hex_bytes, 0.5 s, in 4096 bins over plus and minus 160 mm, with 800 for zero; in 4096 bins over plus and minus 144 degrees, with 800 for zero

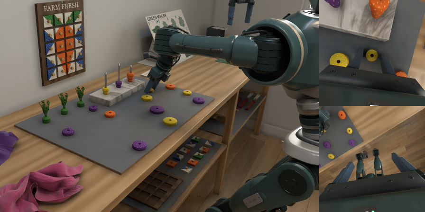R 341 223 1355, 0 100 0, 74 0 67, 110. L -5 540 1345, -37 91 20, 49 0 87, 49. Base. Camera 1366, 3 42 91, 100 -6 0

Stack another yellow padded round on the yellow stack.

8008008008008008000008017FA805800800800FEE800800800
